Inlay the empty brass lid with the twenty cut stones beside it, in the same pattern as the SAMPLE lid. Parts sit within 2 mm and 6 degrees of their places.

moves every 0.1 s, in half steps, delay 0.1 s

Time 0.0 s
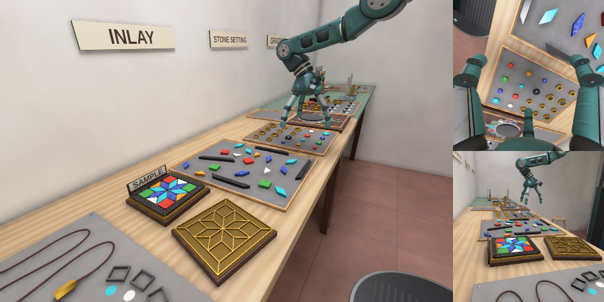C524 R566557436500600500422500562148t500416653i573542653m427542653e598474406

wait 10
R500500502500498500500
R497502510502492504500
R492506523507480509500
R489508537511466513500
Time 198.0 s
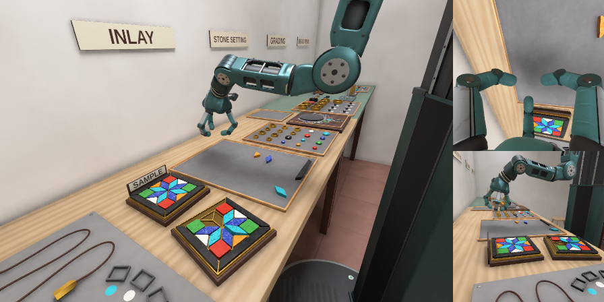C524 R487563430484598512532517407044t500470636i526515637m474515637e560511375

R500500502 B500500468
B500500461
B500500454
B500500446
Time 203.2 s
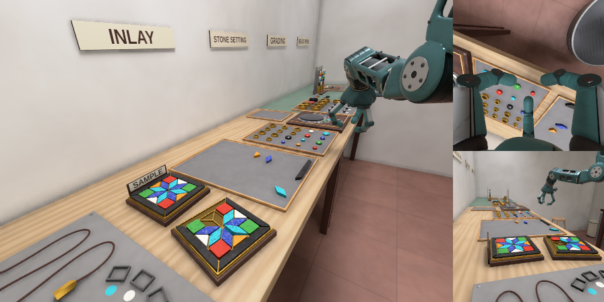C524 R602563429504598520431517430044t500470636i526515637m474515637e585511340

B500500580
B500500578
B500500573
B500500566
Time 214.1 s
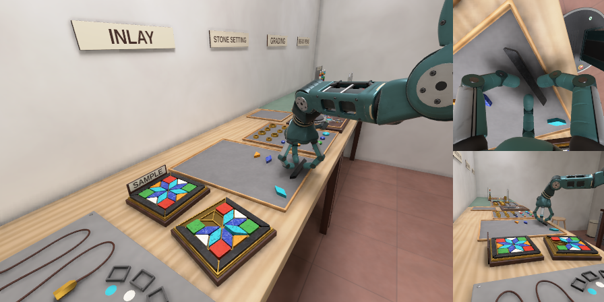C524 R553584400500600500493500400033t500475636i521512636m478512636e577512323

R491506507
R481502514
R476500518
R474500519
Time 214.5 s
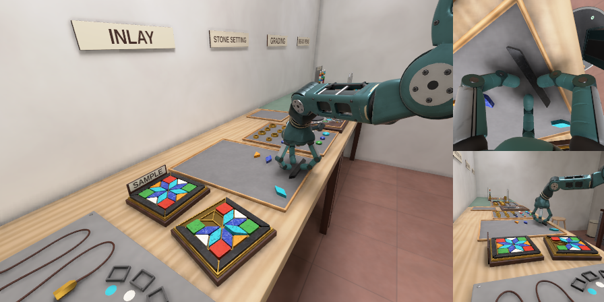C524 R550585402500600500493500400033t500475636i522512636m478512636e576512325

R483500510
hold
R504500496
R508500495
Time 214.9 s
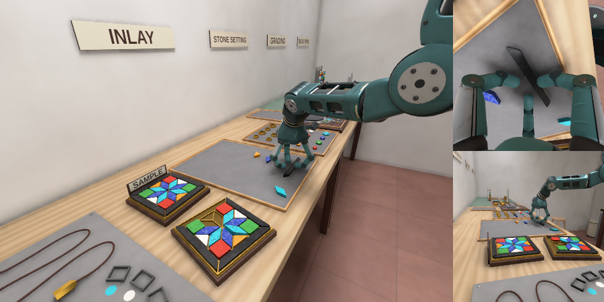C524 R547585404500600500493500400033t500475636i522512636m478512636e574511328

R508500495
hold
hold
hold
R500504500
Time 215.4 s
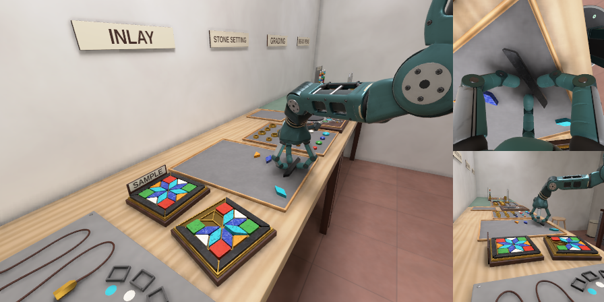C524 R549585403500600500493500400033t500475636i522512636m478512636e575512327

R500508500
hold
hold
hold
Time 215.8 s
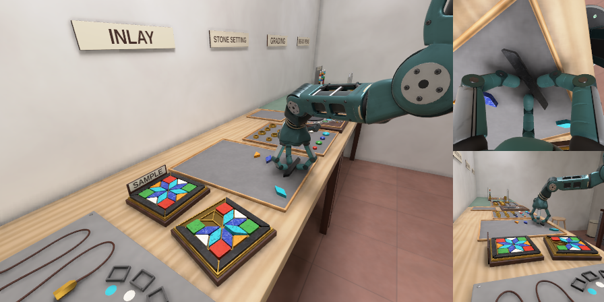C524 R549586403500600500493500400033t500475636i522512636m478512636e575512327

Rt500506500i496498500m504498500
hold
Ri496498500m504498500
Rt500504500i496498500m504498500
Ri496498500m504498500
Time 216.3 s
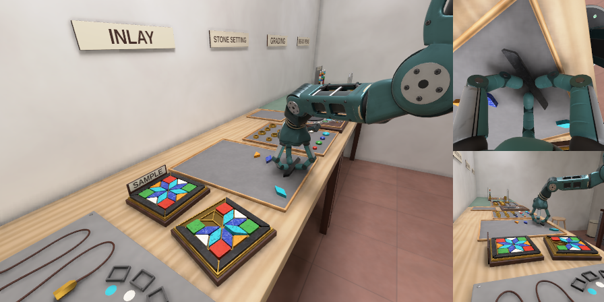C524 R549586403500600500493500400025t500481636i518511636m482511636e575512327

Rt500503500i496497500m504498500
Rt500504500i500500499m504498500
Rt500504500m505497500
Rt500499499i500500499
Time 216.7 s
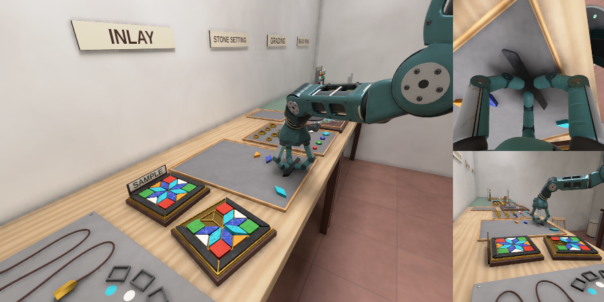C524 R549586403500600500493500400018t500484637i517510637m485508637e575512327

Rm505497500
Ri499500500m505497500
Rt500499500m505497499
Rm506496498
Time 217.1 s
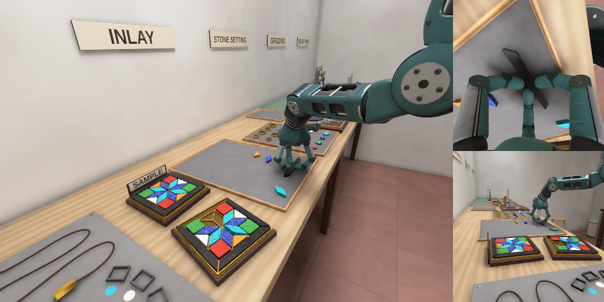C524 R549586403500600500493500400018t500483636i518511637m489506638e575512327

Rt500501500i497498498m503498497
Rt500503498i494497496m505497495
Rt500505497i492495495m507496493
Rt500504498m507496494
Rt500502499
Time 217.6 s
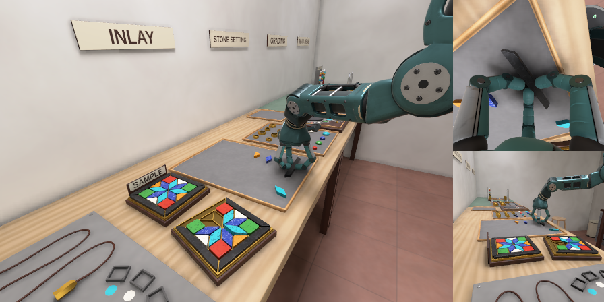C524 R549586403500600500493500400015t500485635i518510636m490506637e575512327

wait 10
R500498500
R500496500
R500490500
R500484498
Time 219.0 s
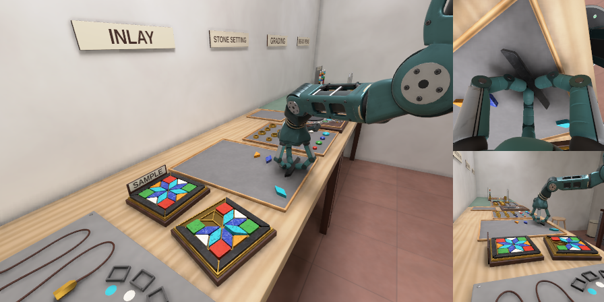C524 R549586403500600500493500400014t500487634i518510636m490506637e575512327

R495476494
R487472489502502502500
R467472473502504502500
R448472457502506502500
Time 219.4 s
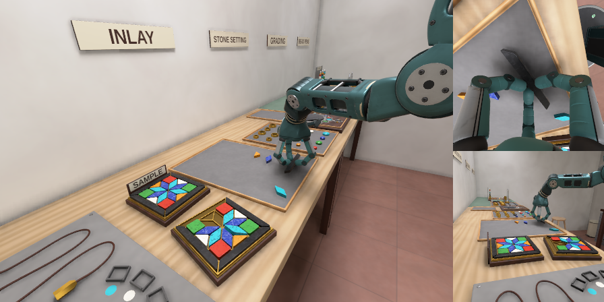C524 R547581402500600501492501400014t500487634i518510636m490506637e575512326

R431474446502506502500
R424478441502506504500
R422484437502506504500
R422490437502506504500
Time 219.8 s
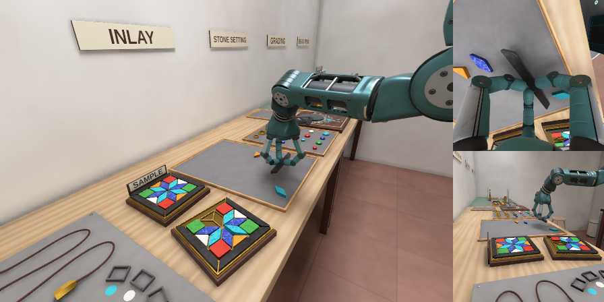C524 R535576391498600503488503401014t500487634i518510636m490506637e577512323

R422494437500506504500
R422498437500506504500
R420500437502506504500
R420500437502508504500
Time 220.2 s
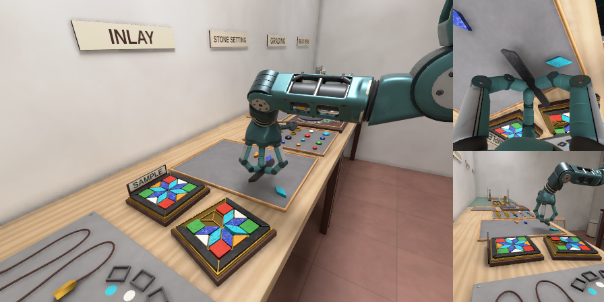C524 R519574378496600505484504401014t500487634i518510636m490506637e575512324

R422500437500508504500
R422500437501510506500
R422500437501510506500
R422502439500512504500
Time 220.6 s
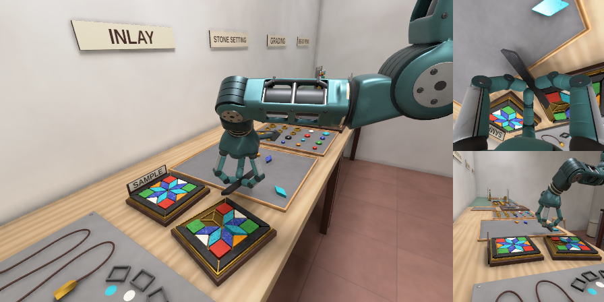C524 R502575365494599508477506403014t500487634i518510636m490506637e565511326

R424506441500514504500
R431510444500514504500
R446514457500510504500
R463518471500506502500
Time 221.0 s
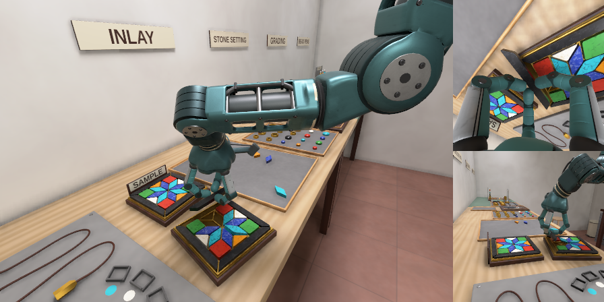C524 R487576353491599510468507405014t500487634i518510636m490506637e551508325

R483516486500504502500
R495510494
hold
R502502502
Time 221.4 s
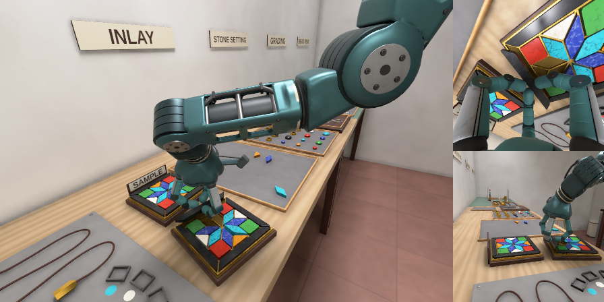C524 R482579349490599511465507407014t500487634i518510636m490506637e545506324

hold
R500500500
hold
hold
R500506500
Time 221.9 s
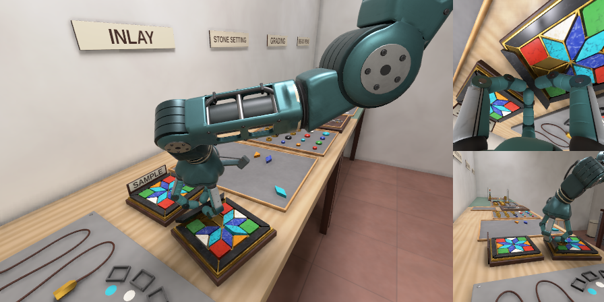C524 R482579349490599511465506407014t500487634i518510636m490506637e545506324

R500514500502500500500
R500514500
R500508500502502500500
R502504498
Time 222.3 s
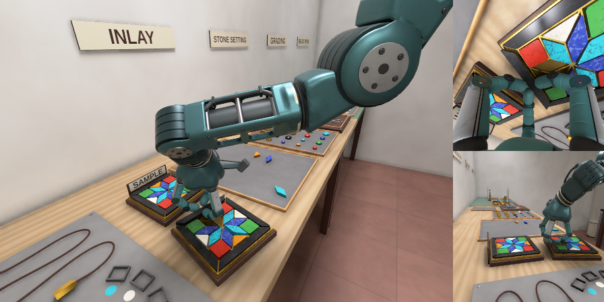C524 R482581349490599511465507407014t500487634i518510636m490506637e544505324

R502502498500500498500
R502502498493500493500
R500502500485500487500
R498502502485500487500
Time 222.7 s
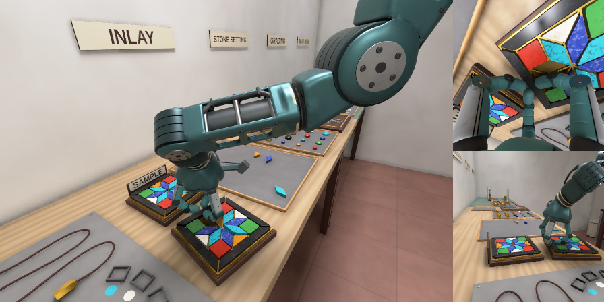C524 R482582349492599510464507407014t500487634i518510636m490506637e543505324

R498502502487500489500
hold
hold
hold
